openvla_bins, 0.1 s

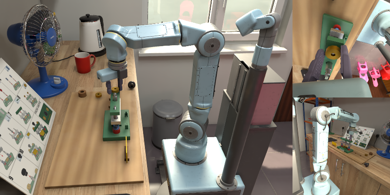R -106 -38 997, -2 84 55, 82 -30 49, 36. Base. Camera 664, 1 -84 -54

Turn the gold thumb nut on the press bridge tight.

128 129 126 127 158 148 83 128 128 128
